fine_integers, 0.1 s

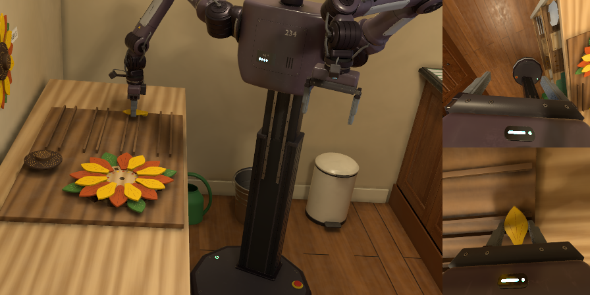R 0 -584 46, 0 0 -100, -90 -43 0, 50. L 454 235 422, 0 0 -100, 0 -100 0, 110. Base. Camera 1788 412 980, -84 -29 -46, -37 92 10
-13,-58351,4614,-26584,16714,29,5047,45385,23467,42184,-31393,4,25,11000,0,0,0

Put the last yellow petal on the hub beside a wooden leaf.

92,-58359,5925,-26589,16713,6,3965,45390,23463,42183,-31398,4,15,11000,-21,5,1
